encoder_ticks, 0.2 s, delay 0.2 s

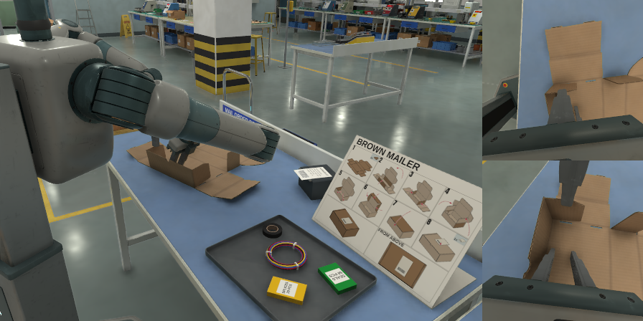R joints 61 19 -85 98 -115 61 -6, 551 93 19, 6 46 -89, 99 -12 0, 40. L joints 97 37 -118 110 88 -66 -25, 554 192 98, -1 0 -100, 99 -12 -1, 0. Torso joints 755. Base. Camera -416 -827 684, 76 48 -43, 54 -84 1
2745,2264,1076,3159,740,2742,1978,40,3153,2466,700,3297,3046,1302,1767,0,755,0,0,2048

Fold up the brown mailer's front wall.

2795,2270,1102,3214,778,2801,2020,43,3134,2451,704,3252,3042,1311,1743,1,755,0,0,2048
